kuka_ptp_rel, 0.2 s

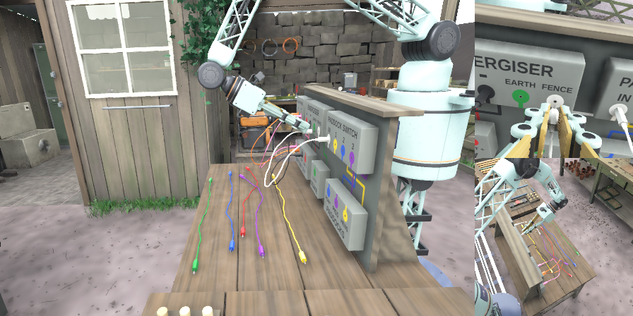R joints -16 59 91 14 89 8, 560 233 302, -87 0 -50, 0 100 0, 13. Torso joints 331. Camera 757 1141 494, 2 -95 -32, -100 -1 -4

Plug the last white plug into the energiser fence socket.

PTP_REL {A1 -0.17, A2 -0.37, A3 1.18, A4 0.15, A5 -0.82, A6 -0.10}
GRIP(0.0)
